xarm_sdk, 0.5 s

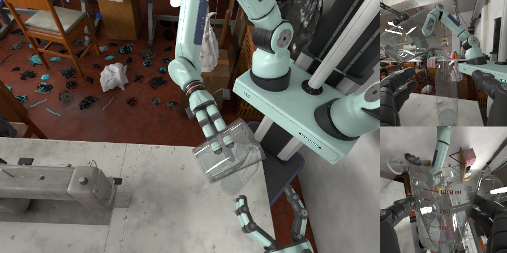R 582 -14 362, 36 93 -10, 39 -5 92, 109, tips 0 -70 177, 15 62 178, -15 60 178. L 559 138 267, -49 -87 5, -87 49 0, 116, tips 0 70 177, 15 -68 178, -15 -68 178. Camera 850 96 850, -42 -37 -83, -72 69 6
right.set_servo_cartesian([582.5, -14.3, 361.8, 96.5, -22.3, 156.3])
right.set_gripper_position(607)
right.move_thumb(0.0, -70.0, 176.5)
right.move_index(15.2, 62.2, 178.1)
right.move_middle(-15.2, 60.4, 178.0)
left.set_servo_cartesian([559.0, 138.4, 266.8, -1.0, -87.1, 61.4])
left.set_gripper_position(647)
left.move_thumb(0.0, 70.1, 176.7)
left.move_index(15.2, -68.4, 178.4)
left.move_middle(-15.2, -68.3, 178.4)

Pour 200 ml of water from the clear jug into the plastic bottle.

right.set_servo_cartesian([582.6, -14.2, 361.5, 96.6, -22.8, 156.2])
right.set_gripper_position(524)
right.move_thumb(0.0, -42.4, 176.0)
right.move_index(15.2, 42.5, 177.2)
right.move_middle(-15.2, 43.4, 177.3)
left.set_servo_cartesian([558.9, 138.2, 266.9, -1.1, -87.1, 61.5])
left.set_gripper_position(648)
left.move_index(15.2, -68.6, 178.3)
left.move_middle(-15.2, -68.7, 178.3)
